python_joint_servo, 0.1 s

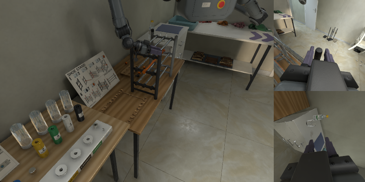R joints 2 55 -2 121 -48 -13 -28, 520 -253 468, 67 55 -50, 37 34 87, 40. L joints 2 107 -109 123 -14 55 -32, -111 305 407, -13 -95 -27, -99 14 -1, 37. Torso joints 624. Base. Camera -1055 631 862, 77 -15 -62, -19 -98 0
right.servo_j([0.042, 0.960, -0.032, 2.105, -0.836, -0.219, -0.492])
right.gripper.move(0.040)
left.servo_j([0.043, 1.872, -1.911, 2.148, -0.253, 0.961, -0.560])
left.gripper.move(0.037)
torso.move(0.624)
base.move(0.000, 0.000, 0.000)

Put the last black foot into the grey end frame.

right.servo_j([0.041, 0.958, -0.033, 2.105, -0.835, -0.221, -0.493])
left.servo_j([0.071, 1.914, -1.919, 2.159, -0.304, 0.983, -0.588])
